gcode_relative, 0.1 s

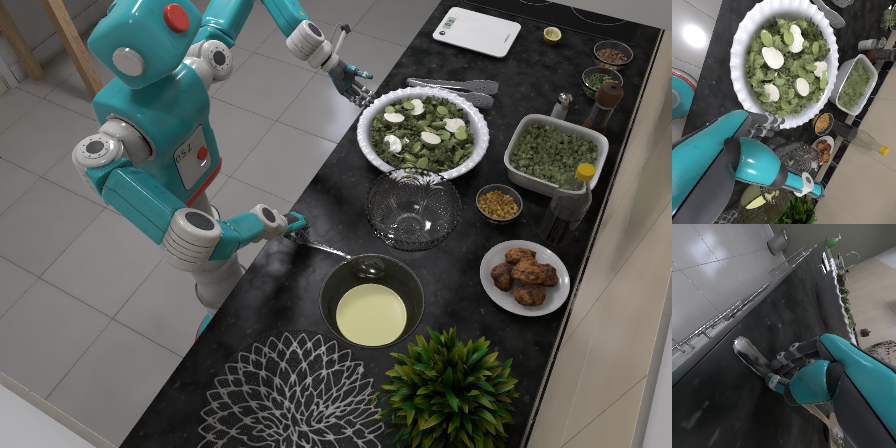R 275 37 922, 14 2 -99, 12 99 4, 6, tips 9 23 81, 13 37 82, 3 40 83, -8 36 79, -18 35 72. L 328 300 1160, 99 -7 -7, 5 -25 97, 63, tips 10 8 81, 14 -69 82, 3 -70 83, -8 -70 80, -19 -69 68. Camera 719 -502 1936, -31 49 -82, 88 48 -4

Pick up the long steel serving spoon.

T1 G91 G1 X-8.6 Y-1.1 Z0.0 A-0.2 B-0.1 C-1.3 S0.0
